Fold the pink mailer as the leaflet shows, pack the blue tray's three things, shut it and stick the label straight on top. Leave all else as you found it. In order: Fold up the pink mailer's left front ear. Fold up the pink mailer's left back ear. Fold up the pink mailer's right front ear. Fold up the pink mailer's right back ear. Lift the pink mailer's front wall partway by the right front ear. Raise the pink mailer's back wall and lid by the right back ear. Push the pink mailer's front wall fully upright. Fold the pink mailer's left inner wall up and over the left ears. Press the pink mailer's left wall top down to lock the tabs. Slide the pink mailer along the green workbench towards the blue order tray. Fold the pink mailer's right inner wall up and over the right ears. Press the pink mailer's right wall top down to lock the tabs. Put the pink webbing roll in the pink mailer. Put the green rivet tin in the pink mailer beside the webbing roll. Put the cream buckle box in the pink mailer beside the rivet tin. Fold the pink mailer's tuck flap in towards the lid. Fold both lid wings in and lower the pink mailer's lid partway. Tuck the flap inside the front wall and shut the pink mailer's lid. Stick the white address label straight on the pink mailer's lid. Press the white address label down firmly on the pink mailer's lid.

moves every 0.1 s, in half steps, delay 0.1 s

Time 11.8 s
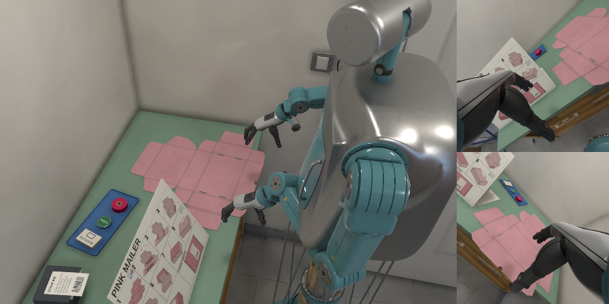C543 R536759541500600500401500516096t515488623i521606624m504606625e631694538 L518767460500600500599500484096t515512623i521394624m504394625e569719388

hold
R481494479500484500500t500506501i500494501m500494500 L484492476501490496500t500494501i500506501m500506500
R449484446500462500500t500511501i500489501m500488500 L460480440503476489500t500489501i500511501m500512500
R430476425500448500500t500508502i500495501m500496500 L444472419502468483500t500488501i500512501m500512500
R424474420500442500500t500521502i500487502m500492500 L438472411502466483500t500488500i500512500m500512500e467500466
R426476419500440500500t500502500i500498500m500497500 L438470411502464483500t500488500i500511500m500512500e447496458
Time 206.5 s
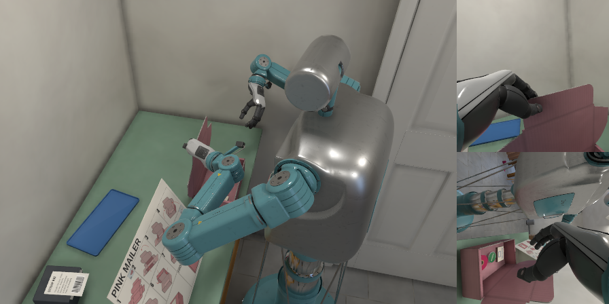C543 R522753566447577464536482408060t515509624i521584625m504584625e597745587 L478746519477564574584551482000t516463624i521445626m504449625e477734414

L532520493508500534500t501483493i499514494m500505497e519528506
L530526494506500535500i499514494
L526534494505500533500i499515494m501506498
L522540496505500533500t499487495i499516493m501506497
L516546496505500533500t497489496m501507496
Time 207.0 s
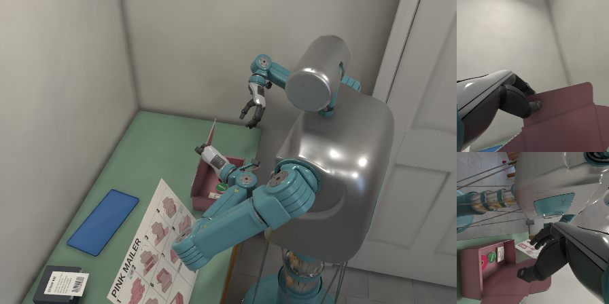C543 R522753566447577464536482408060t515509624i521584625m504584625e597745587 L485749517460549578566574487000t519457622i520444626m504449625e481740415

L513552498504498531500t498488496i500515494m500507497e518522509
L506556499503498532500
L501558502503500532500
L497556504504500531500
L496552502504500531500t500487494i499514495m502513494
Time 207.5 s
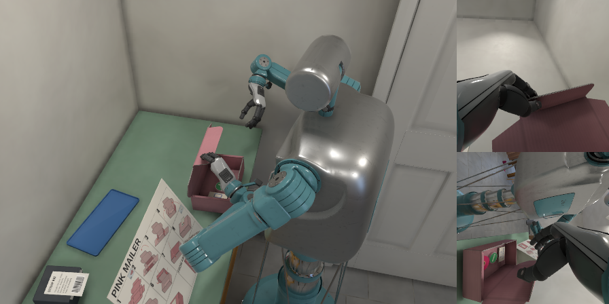C543 R522753566447577465536482408060t515509624i521584625m504584625e597745587 L488759517446527580536593493000t517458623i521445626m502442628e487747417

L495546503504500530500t501485493i499511496
L495534503501500515500
hold
L496516502496502497500t503484493i499510496
hold
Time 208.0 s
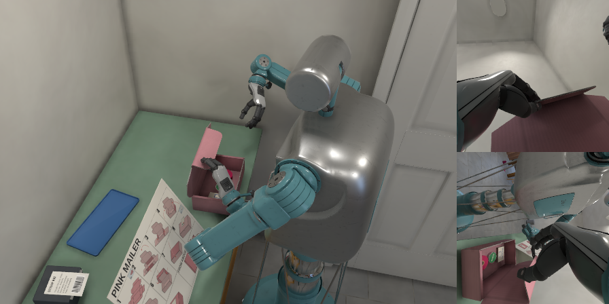C543 R522753566447577465536482408060t515509624i521584625m504584625e597745587 L487762517442515580521598497002t516459623i521446626m503439629e489749420

hold
L491524504496500502500t503487495i500508497m501513495
L487530504498502505500t501496498i500503499m500505498
L491522504496502496500t500501500i500499500m500501500
L499506503492502484500t500502500m500501499
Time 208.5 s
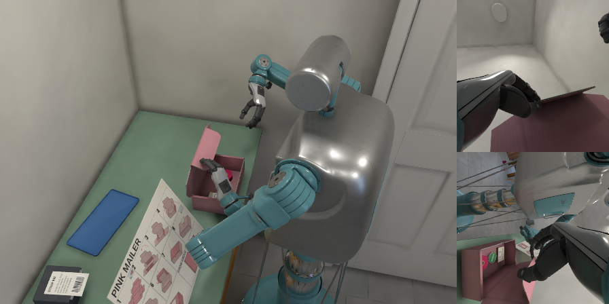C543 R522753566447577465536482408060t515509624i521584625m504584625e597745587 L486764517442512581518598498006t516460623i521443626m503435630e489749421

L505490502492500475500t501502500i500500499m500502499e490490489
L505478502492500470500t501502500i500499499m500501499
L503472501491500469500t500506500i499494499m500497498
L500470500491500469500t499512501i499488499m501492497
L496470502492500466500t499517501i500482499m501489496
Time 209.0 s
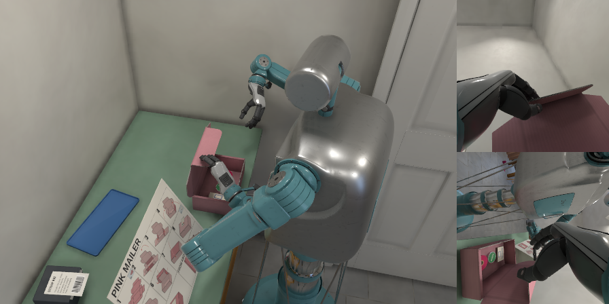C543 R522753566447577464536482408060t515509624i521584625m504584625e597745587 L487759517448532579542590491018t516467624i520436625m503431627e487747417

L495470498493502468500t500519501i500478498m501488498
L492474475497506472500t500520500i500480499m500487499
L489478452499508476500t500512500i500491500m500492500e479462439
L487480442491516482500i500500501
L488482448480526492500t500502500
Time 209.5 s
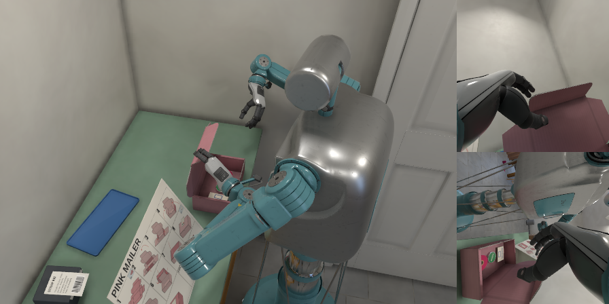C543 R522753566447577464536482408060t515509624i521584625m504584625e597744587 L486753509463547580562577483060t515490624i521414625m504416625e482738404

L488484462472534503500
L489488474465538511500
L489488479462540514500
L490488480462540514500e487406455
L490490480462540514500e490408467
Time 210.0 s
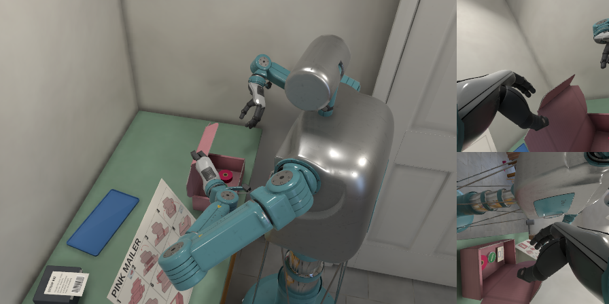C543 R522753566447577464536482408060t515509624i521584625m504584625e597744587 L484751501483567572545570445060t515491624i521416625m504416625e478719389

L491492482464540518500e492412475
L489496483471540523500
R496502502 L488502486479540530500
R476504510500498500500e481484516 L486508489487540536500
R454508520500494500500e464468527 L485510492490540538500
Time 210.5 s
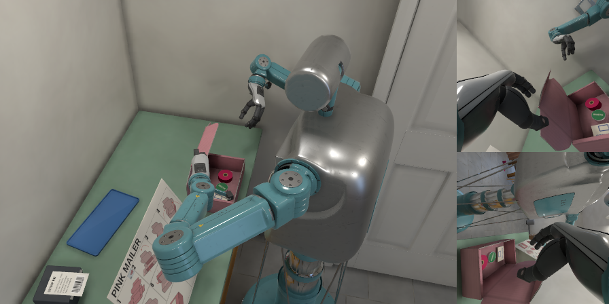C543 R521753566447577464536482408060t515509624i521584625m504584625e597745587 L482750496489582557505557418060t515491624i521416625m504416625e477700383

R444512528500494500500e450468525 L485512492490540538500
R443512528500494500500e441482511 L485514492491540540500
R444512528500494500500e436486505 L486514489491540540500
R444510526501496502500e439476508 L486512489491540540500
R444512528503496501500e437474504 L485510492491538540500
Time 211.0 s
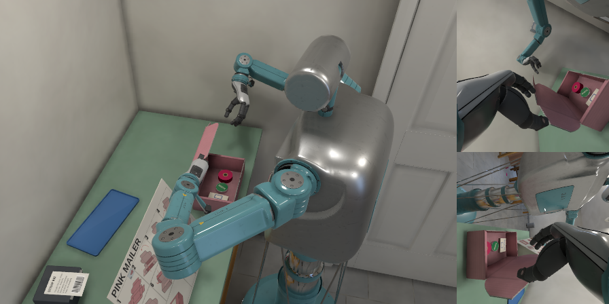C543 R506756573450577460541481411060t515509624i521584625m504584625e583738592 L477754494480581555455542421060t515491624i521416625m504416625e476697383

R444514526502496499500e436472501 L486516494492538538500
R442516518500496500500e436472496 L487528504492534533500
R447518511e441476494 L487540513493526526500
R469514504e465490493 L493528513496516515500
R489506501503500501500 L498510505
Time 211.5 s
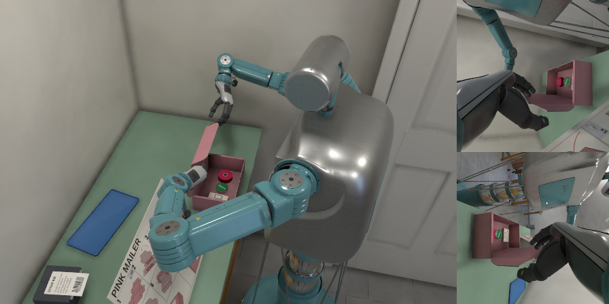C543 R492761578451577459545481413060t515509624i521584625m504584625e565731591 L473760494473578557424519437060t515491624i521416625m504416625e474698388

hold
hold
R488518490t500504500i500497500m500497500 L494518514t500497500i501503500m500503500
R479538481t500507500i500495500m500495500 L491538527t500495500i501505500m500505500
R479544475i500495500m500495500 L493544530t500495500i500505500m500505500
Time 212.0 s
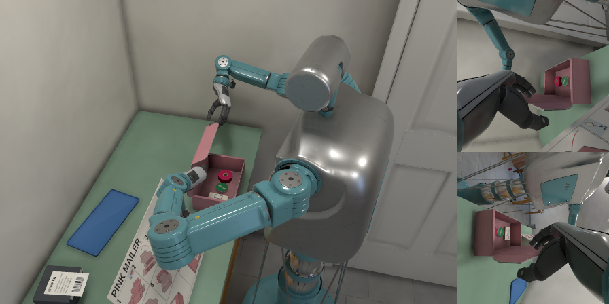C543 R489765575451577459545482412054t515512624i521582625m504582625e562732589 L473765498473577557423518439055t515489624i521418625m504418625e472701392

R485536474t500505500i500495500m500495500 L496536529t500495500i500505500m500505500
R491528478t500504500i500495500m500495500 L501526524t500496500i500505500m500505500
R494520483i500495500m500495500 L501520520t500496500i500505500m500505500
R497512490t500504500i500495500m500495500 L501512511t500496500i500504500m500505500
R500504496t500504500i500495500m500495500 L500504504t500496500i500504500m500505500
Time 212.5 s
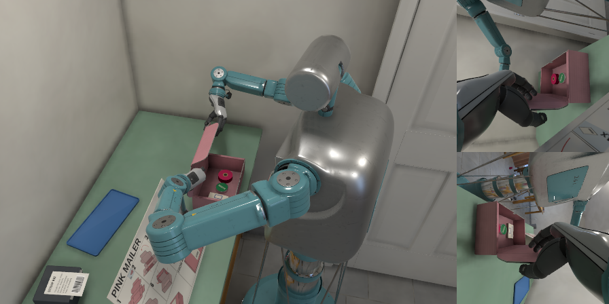C543 R486772570451577459545482412040t515519624i521574625m504574625e561735586 L472771503473577557423518438041t516482624i521426625m504426625e470706399

R501500497t500504500i500496500m500495500 L503500501500498500500t500496500i500504500m500505500
R502500499499502498500t500499500i500496500m500495500 L504500500t500496500i500504500m500505500
R504500498498504496500i500496500m500495500 L504500498499496498500t500496500i500504500m500499500
R504500500498508496500i500496500m500501500 L504500498500492496500t500499500i500504500
R506500499498512496500i500496500 L508500498499488494500t499501500i500504500
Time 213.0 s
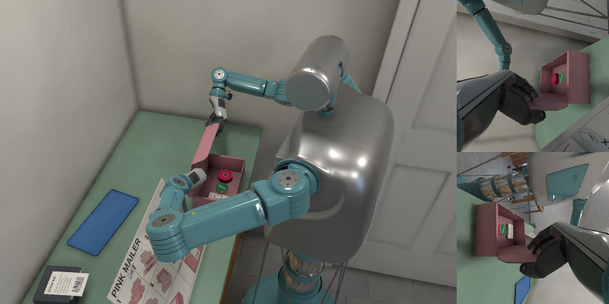C543 R487772570451578460542481411034t515519624i521567625m504568626e562736586 L473772503472578556426519436032t516478624i521432625m504429625e470705399

R510500497497514495500i500496500 L513500498499486494500i500504500
R514500493497520495500i500495500 L517500503499480494500t500501500i500504500
R517500489497526495500i500495500 L522500505499474494500i500504500
R520502486499532494500i500495500 L525500505499470494500i500504500
R519504484500534496500i500495500 L524500508498466496500i500504500
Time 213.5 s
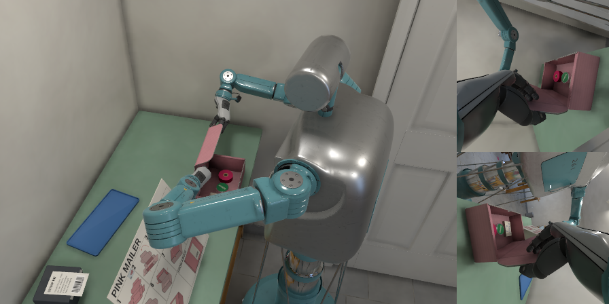C543 R490772569449580468524478406033t515518624i521561625m504571625e571739587 L477772503467580550439523424033t515480625i521438625m504428625e468699402

R517504480501534497500i500495500 L521502510497466499500i500504500e490468561
R514504479502532499500i500495500e564508504 L519504511495466503500i500504500e493488553
R513504478504532500500i500495500 L521504514495466503500t500498500i500504500e495508552
R512504474505532502500i500495500 L522504518496468504500i500505500e496520555
R511506472502530508500t501518497i499491496m500495498 L523506520499470507500i500505500e499542547
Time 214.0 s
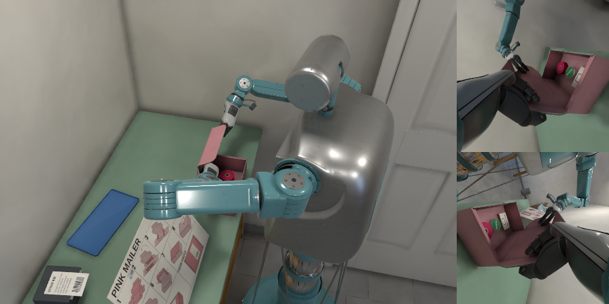C543 R495773564443581490491481402031t515516624i521553626m504571625e591743589 L482773506452581534469520407031t515482625i521444625m504428625e465694419

R510506471501528515500t503533491i498483490m500489496 L521506521504472512500i500505500e503562543
R506506472499526516500t504542484i498479486m500486495 L518506522505472515500t501490498i500504498m500502499e507574541
R503504474495522518500t504532486i499487491 L515504522508474516500t502474494i499512494m500508498
R502504481495514516500t505531487i498483492m500492498 L512504519507480514500t505459486i498520488m500513496
R504504485495506513500i498481491m500494500 L511502517506488513500t505459484i498518489m500512496
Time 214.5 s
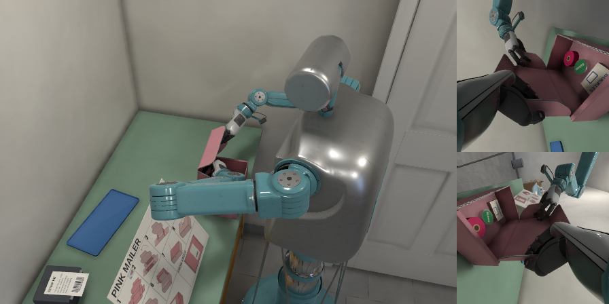C543 R496774559432574501473477406001t514534621i520544621m504556620e602746585 L485774510437574524488521403013t514473623i521456621m504433624e466707427

R510508488497500517500t506531486i497477488m501495500 L516506510505496515500t505466485i498517491m500510497
R518516491500496522500t505533484i497474484m501494499 L522512505506502521500i498520489e514548515
R524524490504492525500t505534483m500494498 L527518500508506525500t505467485i497523488m500505500e520562504
R525530492504488527500t505535483i496474483 L529522499509508527500t506465483i497524486m500505499e524568495
R524534495503488528500t505536482m500497499 L528526497510510529500e527570491
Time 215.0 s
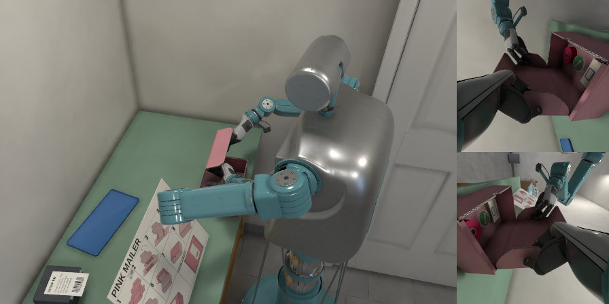C543 R500776557420560499480472406000t515533623i521544623m504549620e611749580 L490776510425560527485524404001t514468623i520456623m504446620e470719432

R522536496504488527500 L525532496508510530500t506463482e530566488
R520538495506490526500 L521534496506510530500i497523485m500501500e530562485
R520536495507490528500 L521534496504510530500e531556482
R517538494509490527500 L518536496504510530500e531552482
R514538493510494524500 L514538497504510530500e531546482
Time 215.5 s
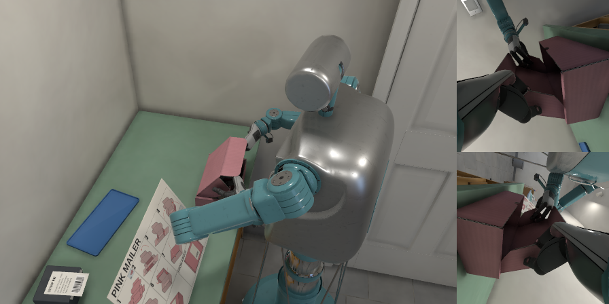C543 R506783557408538495495473404000t514534623i521544623m505549620e617756567 L496783508414537535472524407000t513467623i520457623m504449620e478735429

R511538495510496524500i496473482 L513538498502508530500t508465483i496524484e532544484
R507534496510496524500e482532442 L510536497501506529500e532542484
R502526499510496520500e455548406 L506534499501504520500e530534488
R503526496e436548384 L504532500500502513500e522524491
R503522492501498502500e451528419 L502524499e513514496
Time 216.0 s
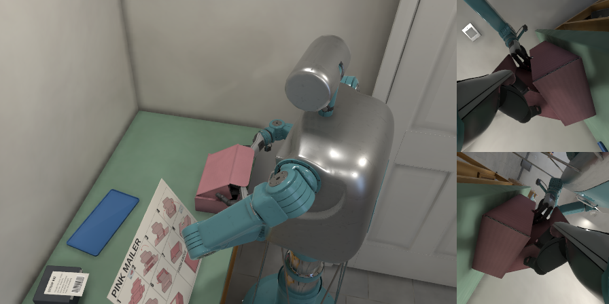C543 R508790557402518495502482402000t514534623i521544624m505549620e613764551 L498790507410515540463519409000t512466623i521456623m504449620e486746425

Rt506535483i496472481m500497499 L500514500496502502500t509466483i496525483
L499508503
hold
Rt505527490i497478487m500498500 Lt507473490i497520488
R496494497498498496500t502510497i499492496m500499499 L496498500498502496500t502491497i499507496
R496486500496498493500t500499500i500501500m500501500e509496513 L495490498498500492500t500501500i500499500m500499500e496496478
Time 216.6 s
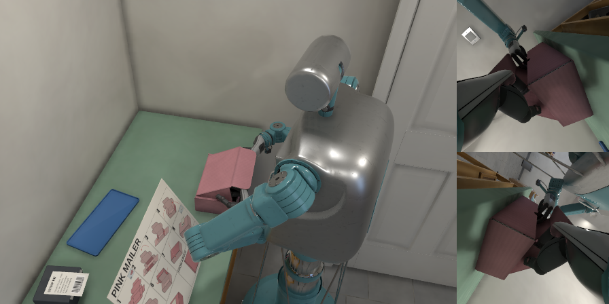C543 R509791557402518495502482402000t514534623i521545624m504550621e608768542 L499791507409513540462517409000t512466623i521456623m504449620e487747424

R494482501496498488500i500501500e510494520 L494484496496500488500t500501500i500499500m500498500e496496470
R496482502496500487500t500499500i499501501m500502500 L496484496497500486500t500502500i500499500m500498500e495494471
R496482504494500487500t500498499i500501500m500502499 L496484496499498485500t500502499i500499499m500497500
R496484506495498489500t500495500i500506500m500507501 L496486496500498487500t501505500i500494499m500493501
R498488505496498493500t500490500i500520499m500516502 L499488498499498489500t502510501i501479500m500485503
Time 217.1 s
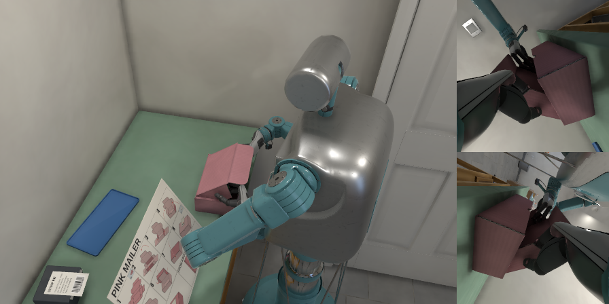C543 R508788557404527494500478403003t514532623i521548625m504553621e609767545 L498788506411523539465520409004t512468623i521452624m504447620e486746419

R504494503497500495500t501486501i501530497m500520503 L504492498t502514501i500473499m500478504
R527498496499504494500t501486501i500526499m500518502 L526496494499506498500t502516501i499473500m500478503
R551498490498510492500t501492501i500513501m500510502 L550500488500516500500t501510501i499486501m500487502
R564498486498512492500t500498501i500502502 L562500485500520500500t501504501m500496501
R564498489497512490500 L560500481500522500500i500500501e514510471
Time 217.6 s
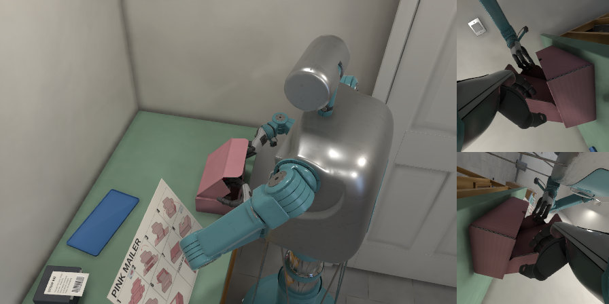C543 R513786557406534496496476403046t515515624i521578624m504576625e615766544 L503786505414528543462522410051t514486624i521420624m504420624e486746417

R555498508494516483500t500502500 L547500463500526500500e512502438
R546496533488522472500t500501500 L530500443500530500500e504482409
R524496557486524462500e533476544 L500498424501530493500e498452383
R498494572486522453500 L474494417501526484500e492428381
R458494563489516447500 L462486445497512468500
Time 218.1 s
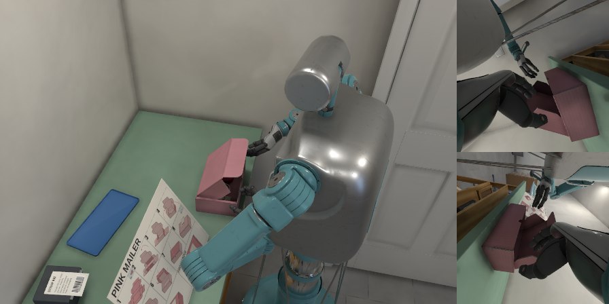C543 R527786563416553508474472408045t515517624i521577625m504577625e629760543 L513786494428530562442523422051t515486625i521420625m504420625e488743398

R425494546495512445500 L459480480492498453500
R406494536498510443500e387494610 L457476499493492445500
R402496528498506443500e358490595 L458476501492490444500
R397498518499498445500e336480575 L458476501492490444500
R394502506497490448500e322470551 L460478500493492445500
